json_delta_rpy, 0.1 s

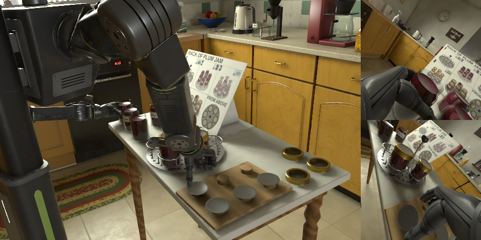R 193 -392 71, 0 0 -100, 97 25 0, 77, tips 13 -5 104, 18 83 105, 3 84 105, -11 84 102, -23 82 89. L 437 188 56, 41 -90 -17, -91 -41 0, 81, tips 12 14 101, 18 -89 104, 3 -90 105, -10 -90 102, -23 -87 86. Base. Camera -354 -848 532, 68 62 -39, 65 -75 -7

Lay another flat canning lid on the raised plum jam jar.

{"right": {"position": {"x": 0.5, "y": -0.2, "z": -9.2}}, "left": {"position": {"x": 0.4, "y": 0.0, "z": -0.2}, "grip": 0.98, "middle": {"middle_x": 0.0, "middle_y": 0.9, "middle_z": 0.0}, "ring": {"ring_x": 0.0, "ring_y": 1.1, "ring_z": 0.0}}}
